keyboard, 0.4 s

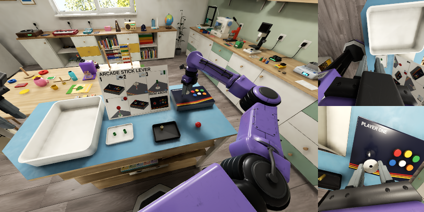R 186 454 563, 0 100 0, 77 0 63, 41. L -425 252 180, 0 100 0, 5 0 100, 25. Head -26 47. Camera 574, 0 73 68, 100 0 0

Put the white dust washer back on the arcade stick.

R> a5 f2 w6 x4
